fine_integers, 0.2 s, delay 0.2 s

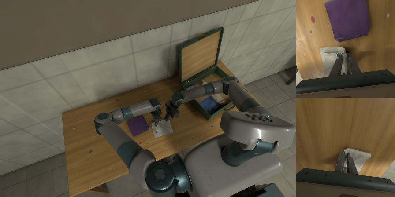R 494 -2 35, -3 26 -96, -100 1 3, 10. L 504 87 32, -4 -3 -100, 100 -1 -4, 27. Base. Camera 34 281 1168, 52 -16 -84, -35 -94 -4
49357,-160,3500,-20791,21040,3137,1021,50407,8690,3200,-22290,-22012,702,2676,0,0,0

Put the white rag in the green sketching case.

49367,-165,3515,-20743,20991,3270,784,51571,8595,3643,-22186,-21927,592,4977,7,6,1
